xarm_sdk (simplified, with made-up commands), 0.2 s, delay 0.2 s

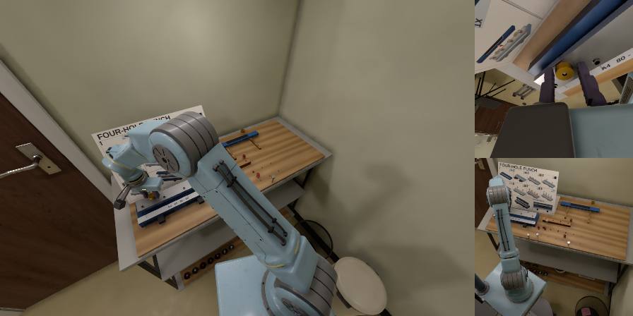R 442 436 82, 0 0 -100, -21 -98 0, 33. Head -12 45. Camera 20 168 642, 69 -14 -71, -20 -98 0
arm.set_servo_cartesian([441.6, 436.1, 81.8, 179.8, 0.0, -12.1])
arm.set_gripper_position(387)
head.move(-11.7, 45.0)

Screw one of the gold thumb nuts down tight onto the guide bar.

arm.set_servo_cartesian([429.0, 433.0, 81.7, 180.3, 0.2, 35.9])
head.move(-11.6, 45.0)
